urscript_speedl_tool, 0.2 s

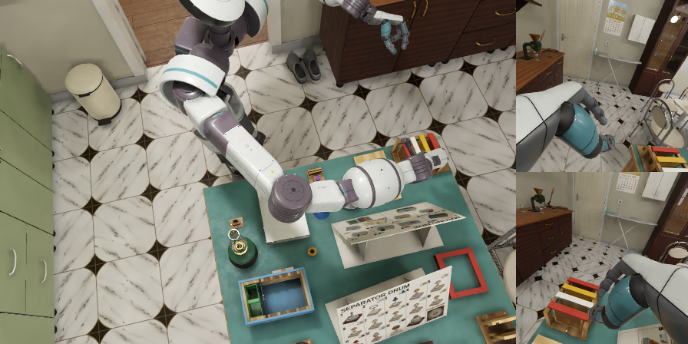R 532 1406 637, -4 93 35, 98 -4 19, 4, tips 30 37 154, 30 79 154, 8 43 95. L 480 1320 1103, 31 71 -63, -90 2 -43, 6, tips 29 -36 154, 30 -81 155, 7 -43 95. Base. Camera 1661, -6 92 39, 100 7 0

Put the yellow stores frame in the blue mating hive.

speedl(in_tool([0.055, 0.185, 0.131, 0.01, 0.00, -0.02]), a=5) # right
rq_move(247) # right
set_thumb([0.000, 0.000, 0.000]) # right
set_index([0.000, 0.000, 0.000]) # right
set_middle([0.000, 0.000, 0.000]) # right
speedl(in_tool([0.000, 0.000, 0.000, 0.00, 0.00, 0.00]), a=5) # left
rq_move(243) # left
set_thumb([0.000, 0.000, 0.000]) # left
set_index([0.000, 0.000, 0.000]) # left
set_middle([0.000, 0.000, 0.000]) # left
set_base([0.000, 0.000, 0.00])
